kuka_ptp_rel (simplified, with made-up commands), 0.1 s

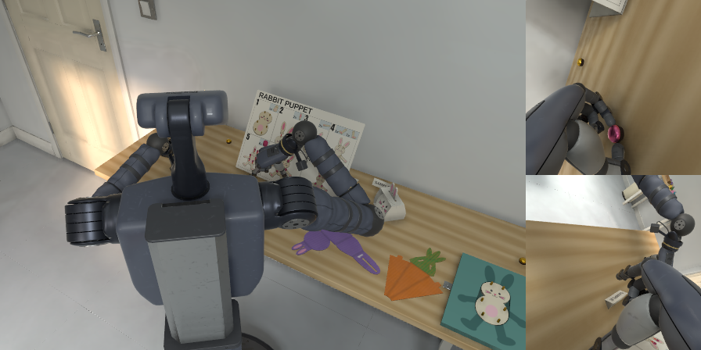R joints 23 49 -9 126 84 -90 -46, 422 -217 112, 26 -1 -97, 5 100 0, 72, tips 15 -12 123, 16 106 124, 6 43 75, -10 40 66, -21 39 60. L joints 48 19 -45 81 41 -63 -29, 659 70 -1, 33 18 -93, -48 88 0, 16, tips 17 -19 106, 19 -57 107, 6 -43 74, -10 -40 66, -21 -39 60. Torso joints 581. Base. Camera -629 -64 987, 77 -10 -63, -13 -99 0

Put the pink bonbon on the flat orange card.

R: GRIP(71.3)
L: GRIP(15.0)
L: SET_index({index_x 0.1, index_y 1.2, index_z 0.0})
